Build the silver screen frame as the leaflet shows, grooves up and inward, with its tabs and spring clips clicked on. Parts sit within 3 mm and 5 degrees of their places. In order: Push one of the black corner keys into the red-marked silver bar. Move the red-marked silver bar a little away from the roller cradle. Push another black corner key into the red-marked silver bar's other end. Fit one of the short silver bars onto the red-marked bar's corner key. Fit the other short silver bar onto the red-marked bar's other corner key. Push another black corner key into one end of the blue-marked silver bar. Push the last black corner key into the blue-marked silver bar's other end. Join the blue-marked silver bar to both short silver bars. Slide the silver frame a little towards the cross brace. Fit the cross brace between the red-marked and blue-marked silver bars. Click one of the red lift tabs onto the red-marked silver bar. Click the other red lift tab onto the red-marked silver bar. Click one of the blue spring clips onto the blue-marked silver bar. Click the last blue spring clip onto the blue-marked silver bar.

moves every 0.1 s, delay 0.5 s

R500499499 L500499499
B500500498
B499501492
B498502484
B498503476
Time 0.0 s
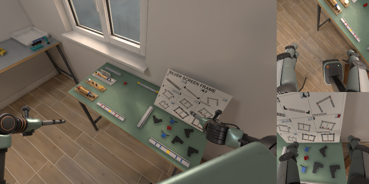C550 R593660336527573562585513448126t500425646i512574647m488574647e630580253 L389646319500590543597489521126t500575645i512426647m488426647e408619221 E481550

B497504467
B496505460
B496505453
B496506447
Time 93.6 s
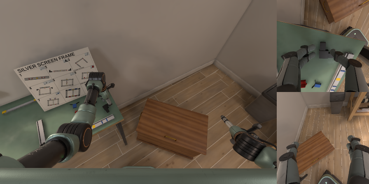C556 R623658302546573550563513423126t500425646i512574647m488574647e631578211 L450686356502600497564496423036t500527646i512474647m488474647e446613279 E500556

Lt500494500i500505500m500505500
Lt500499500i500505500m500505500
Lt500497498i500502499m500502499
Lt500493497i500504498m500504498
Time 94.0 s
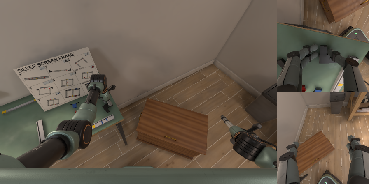C556 R623658302546573550563513423126t500425646i512574647m488574647e631578211 L450691356502600497563496423024t500520646i512479647m488479647e446611281 E500556

Lt500489496i500505498m500505498
Lt500490496i500506498m500506498
hold
Li500507498m500507498
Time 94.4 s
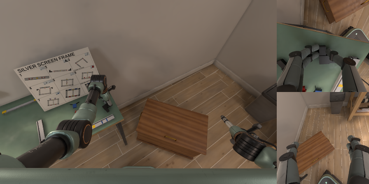C556 R623658302546573550563513423126t500425646i512574647m488574647e631578211 L450691356502600497563497423017t500517646i512483647m488483647e446611281 E500556

L499499498t500492497
L499493498
L498487498501499500500
L492486492506495501500
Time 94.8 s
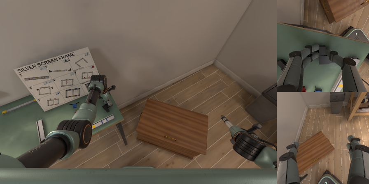C556 R623658302546573550563513423126t500425646i512574647m488574647e631578211 L450692356502600497563497423015t500515645i512483646m488483646e446611281 E500556

L486489485511491501500
L482490482514490501500
L477490478517487501500
L471491471520482500500
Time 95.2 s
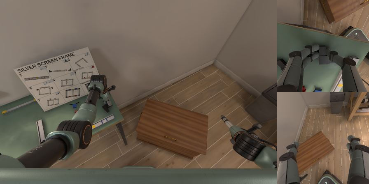C556 R623658302546573550563513423126t500425646i512574647m488574647e631578211 L450691356502600497563496423015t500515645i512483646m488483646e446612280 E500556

L465492466521479499500
L461492464520478497500
L459493462516477494500
L459495462511477492500
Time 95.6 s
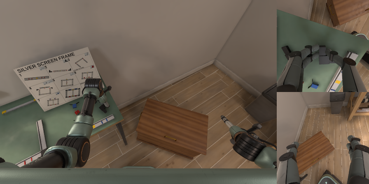C556 R623658302546573550563513423126t500425646i512574647m488574647e631578211 L444685350500599515573510432015t500515645i512483646m488483646e443622259 E500556

L459497463506477490500
L459499464501477489500
L458500464495477489500
L458502464490476489500
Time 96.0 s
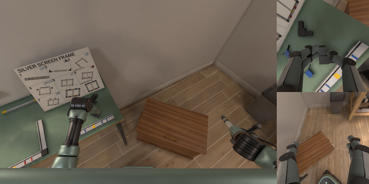C556 R623658302546573550563513423126t500425646i512574647m488574647e631578211 L428681336493591542590524464015t500515645i512483646m488483646e429625230 E500556

L460503466485476490500
L461505467480477491500
L466508472480480493500
L473513478482483495500
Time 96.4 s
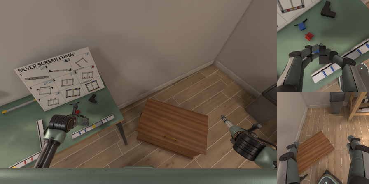C556 R623657302546573550563513423126t500425646i512574647m488574647e631578212 L411680321491589545599511498015t500515645i512483646m488483646e406615216 E500556

L483516486487489496500
L493515494494495498500
L499512498
L501508499
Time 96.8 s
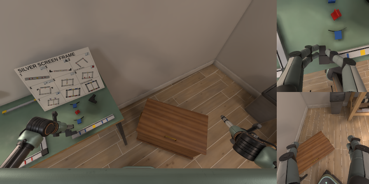C556 R623657302546573550563513423126t500425646i512574647m488574647e631578212 L394682306493598520595500531015t500515645i512483646m488483646e389603219 E500556

L500504499
L500502499
hold
hold
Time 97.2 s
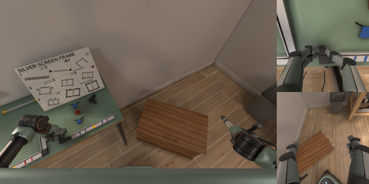C556 R623657302546573550563513423126t500425646i512574647m488574647e631578211 L388688300497600504590502543015t500515645i512483646m488483646e390605222 E500556

Lt500495498i500505498m500505498
hold
hold
Lm500504499
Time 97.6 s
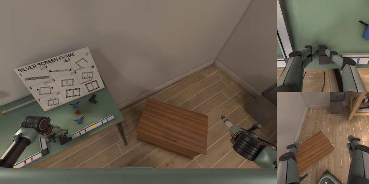C556 R623657302546573550563513423126t500425646i512574647m488574647e631578212 L388691300496600504590502543015t500515645i512483646m488483646e392607223 E500556

hold
hold
hold
hold
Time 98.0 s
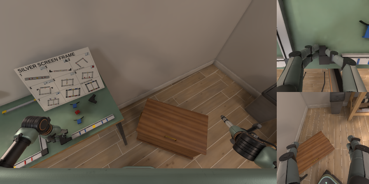C556 R623657302546573550563513423126t500425646i512574647m488574647e631578212 L388691300496600504590502543015t500515645i512483646m488483646e392607223 E500556

L501500500
hold
L500499500
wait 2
L501500500
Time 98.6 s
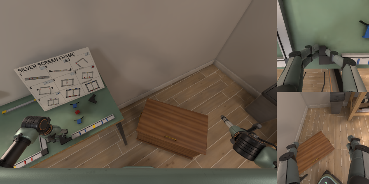C556 R623657302546573550563513423126t500425646i512574647m488574647e631578212 L388691300496600504590502543015t500515645i512483646m488483646e392607223 E500556

L502501500
L504502501500499501500
L506502503
L507501504
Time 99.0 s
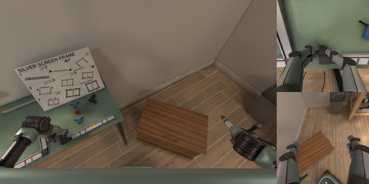C556 R623657302546573550563513423126t500425646i512574647m488574647e631578212 L389691300496600504590502543015t500515645i512483646m488483646e392607223 E500556

L506501503t500494498i500507498m500507498
L505501502t500493498
L503501501m500508498
Li500508498
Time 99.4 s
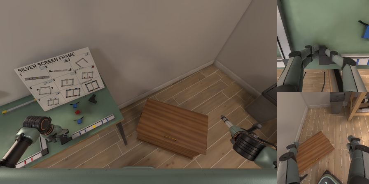C556 R623657302546573550563513423126t500425646i512574647m488574647e631578212 L389692301496600504590502544015t500515645i512483646m488483646e394608223 E500556

hold
Li500508497
hold
hold
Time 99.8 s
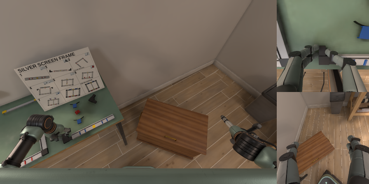C556 R623657302546573550563513423126t500425646i512574647m488574647e631578212 L392692302495600504590503544015t500514645i512482646m488483646e396610224 E500556

L503501501
L506501503
L509501505
L511501506
L510501505
L506501502
L503501500
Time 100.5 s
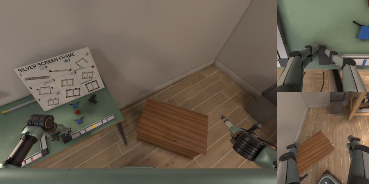C556 R623657302546573550563513423126t500425646i512574647m488574647e631578212 L393692303495600504590503544015t500514645i512483646m488483647e397611225 E500556

hold
hold
hold
hold
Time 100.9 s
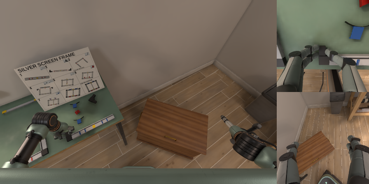C556 R623657302546573550563513423126t500425646i512574647m488574647e631578212 L397691305495600504590503544015t500514645i512483646m488483647e400614226 E500556

Lt500497499i500504499m500504499
L500500499t500501500i500501500m500501500
Lt500502500i500498500m500498500
L499498499t500503500i500497500m500497500
L499495499t500504500i500496500m500496500
L500490501t500509500i500492500m500492500
L500482507505500501500t500512500i500490500m500490500
L499475515510500503500i500493500m500492500
L498476524516500505500t500506500
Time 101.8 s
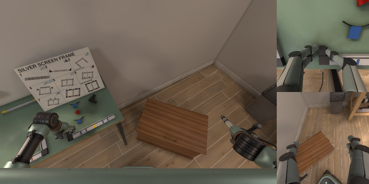C556 R623657302546573550563513423126t500425646i512574647m488574647e631578212 L397691305495600504590503544017t500516645i512482647m488482647e401614226 E500556

L497479533522500506500
L497485535524501506500
L498489534522501506500
L499494523515500505500
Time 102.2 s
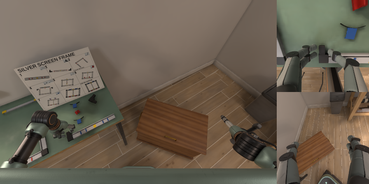C556 R623657302546573550563513423126t500425646i512574647m488574647e631578211 L397687307495600506590502544032t500524645i512475647m488475647e398612225 E500556

L499497510508500502500
L499499502
hold
hold
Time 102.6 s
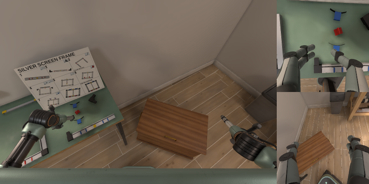C556 R623657302546573550563513423126t500425646i512574647m488574647e631578212 L396678322486591538590496543042t500530645i512471647m488471647e398611222 E500556

B501499495
B504495481
B507491463
L502499501500500501500 B509488451
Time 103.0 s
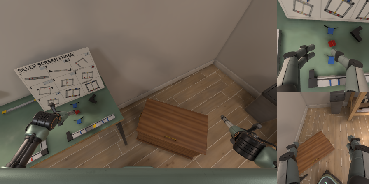C556 R623657302546573550563513423126t500425646i512574647m488574647e631578211 L395677327483586548590494543042t500530645i512471647m488471647e399612221 E500556

B509487451
B508489459
B505494475
hold
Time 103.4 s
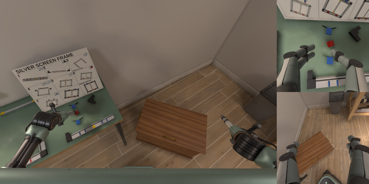C556 R623657302546573550563512423126t500425646i512574647m488574647e632578210 L396677327483586548590494543042t500530645i512471647m488471647e401612224 E500556

hold
hold
hold
hold
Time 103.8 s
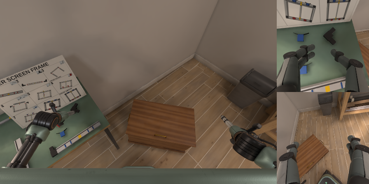C556 R622658302546574550563513423126t500425646i512574647m488574647e630578210 L395676327482586548590495543042t500530645i512471647m488471647e398612221 E500556

hold
hold
hold
hold
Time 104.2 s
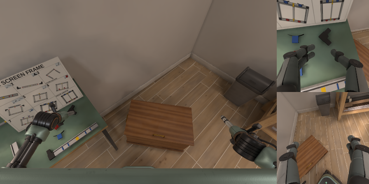C556 R623657302546573550563513423126t500425646i512574647m488574647e632578212 L396677327483586548590494543042t500530645i512471647m488471647e400612222 E500556

L499500502498495496500
L500500506495489492500
L499501511491482487500
L499503515489476484500
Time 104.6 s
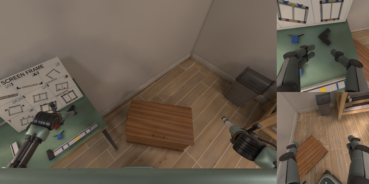C556 R623658302546573550563513423126t500425646i512574647m488574647e630578211 L395677327482586548590495543042t500530645i512471647m488471647e399612221 E500556

L499504516487474485500
L499505515487473486500
L499505515487473488500
L498506513487475490500
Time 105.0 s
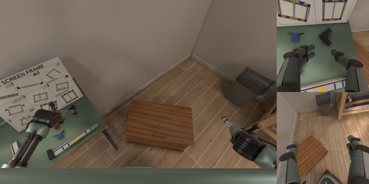C556 R623657302546573550563513423126t500425646i512574647m488574647e631578212 L395677329485590542584490553042t500530645i512471647m488471647e400614228 E500556

L499506511489480492500
L499506507492485495500
L500506503495492498500
L500504500
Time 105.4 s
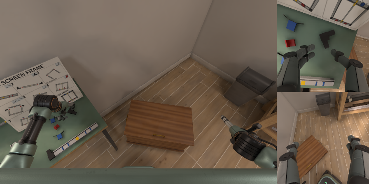C556 R623657302546573550563513423126t500425646i512574647m488574647e631578211 L395679334493597522559486580042t500530645i512471647m488471647e403615242 E500556

L500502499
L499501499
hold
hold
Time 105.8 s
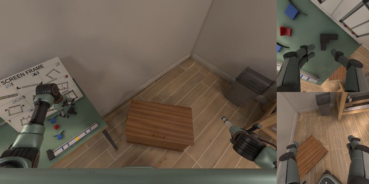C556 R623657302546573550563513423126t500425646i512574647m488574647e631578211 L395682339501600505530495595042t500530645i512471647m488471647e407614258 E500556

hold
L500504500t500495500i500505500m500505500
L500509500500499500500
L500512500t500495500i500506500m500505500
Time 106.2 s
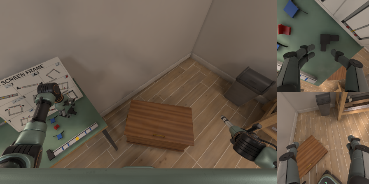C556 R623657302546573550563513423126t500425646i512574647m488574647e631578211 L395684339501600503528497596042t500530645i512471647m488471647e408614260 E500556

L500513500t500495500i500506500m500506500
L500512500t500495500i500506500m500505500
L500509499t500495500i500506500m500506500
L500505499t500495500i500506500m500506500
Lt500495500i500506500m500505500
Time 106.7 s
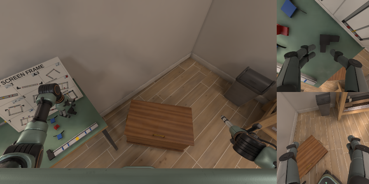C556 R623657302546573550563513423126t500425646i512574647m488574647e631578211 L395687340501600503527497596034t500526645i512475647m488474647e410614261 E500556

Lt500495500i500505500m500505500
Lt500501500i500501500m500505500
Lt500501500m500506500
Lt500496499i500503499m500502499
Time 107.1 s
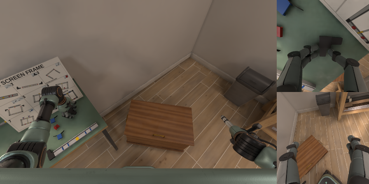C556 R623657302546573550563513423126t500425646i512574647m488574647e631578211 L395691340501600503527497596023t500520645i512481647m488480647e411614262 E500556

Lt500491497i500505498m500502498
L499501499501500500500t500488496i500508498m500504498
Lm500505498
Lt500491497i500508498m500506498
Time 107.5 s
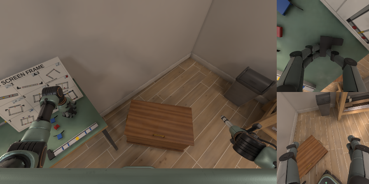C556 R623657302546573550563513423126t500425646i512574647m488574647e631578212 L395691340501600503527497596018t500519646i512484647m488485647e411614263 E500556

L499500498
L500494498
L501488498501502500500
L505485498504513502500
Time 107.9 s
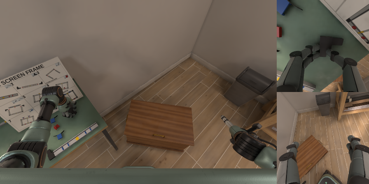C556 R623657302546573550563513423126t500425646i512574647m488574647e631578211 L395692340501600504527496596015t500517645i512484647m488485646e411614262 E500556

L510487497507524504500
L514490496508529505500
L515493497508530505500
L514495497508531506500
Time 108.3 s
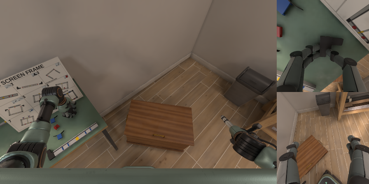C556 R623657302546573550563513423126t500425646i512574647m488574647e631578211 L395690340501600504528496596015t500517645i512484647m488485646e410614261 E500556

L513495497507531507500
L514496497506530508500
L514496497506530508500
L514496497505531509500
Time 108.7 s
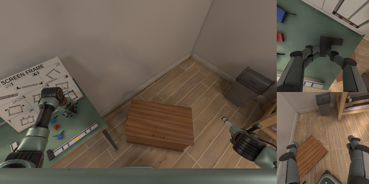C556 R623657302546573550563513423126t500425646i512574647m488574647e631578211 L398686339498599512554491584015t500517645i512484647m488485646e410617254 E500556

L514497497504531510500
L515497497503530510500
L514497497502530510500
L514497497501531511500
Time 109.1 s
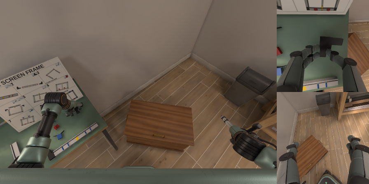C556 R623657302546573550563513423126t500425646i512574647m488574647e631578211 L405684338496597524586491550015t500517645i512484647m488485646e412619245 E500556

L513497497501530511500
L515498497500530511500
L514499497499530511500
L514498498499530511500
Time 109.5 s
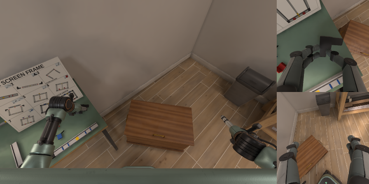C556 R623657302546573550563513423126t500425646i512574647m488574647e631578211 L411682338495595532600503506015t500517645i512484647m488485646e415621240 E500556

L513498498498530511500
L514499498497530511500
L514499498496530511500
L514499498496531511500
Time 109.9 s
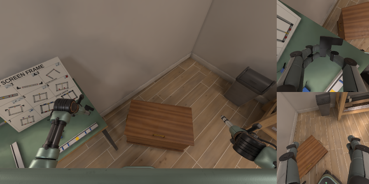C556 R623657302546573550563513423126t500425646i512574647m488574647e631578211 L418682337495594535587521456015t500517645i512484647m488485646e422623237 E500556

L514500498495531510500
L514500498494530509500
L514500498493531508500
L514501498493531507500
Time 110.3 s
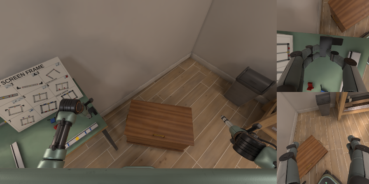C556 R623657302546573550563513423126t500425646i512574647m488574647e631578211 L423681336495594534560530426015t500517645i512484647m488485646e426624237 E500556

L513501498492531507500
L513501498492531506500
L513501498492530505500
L514502498491530504500
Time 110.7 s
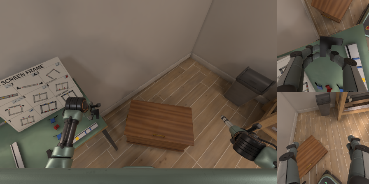C556 R623657302546573550563513423126t500425646i512574647m488574647e631578211 L430682336495595529517530406015t500517645i512484647m488485646e432625239 E500556

L513503499491530503500
L511507499492526502500
L509512498493522502500
L505514498496512501500
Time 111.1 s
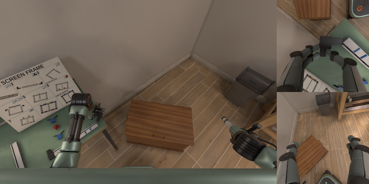C556 R623658302546573550563513423126t500425646i512574647m488574647e631578211 L437682335497598519464516408015t500517645i512484647m488485646e439625245 E500556

L500513499499504500500
L499510499
L499506499
L499503499
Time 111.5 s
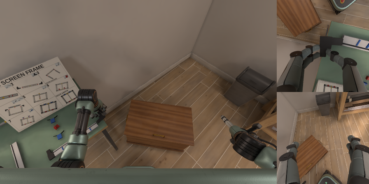C556 R623658302546573550563513423126t500425646i512574647m488574647e631578211 L442684335498600508432505426015t500517645i512484647m488485646e443624250 E500556

hold
hold
hold
hold
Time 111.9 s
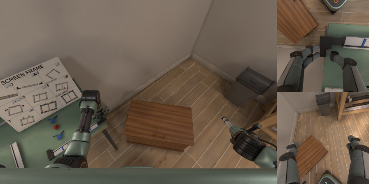C556 R623658302546573550563513423126t500425646i512574647m488574647e631578211 L443690334498600505424502434015t500517645i512484647m488485646e444624253 E500556

hold
hold
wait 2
L499500499
hold
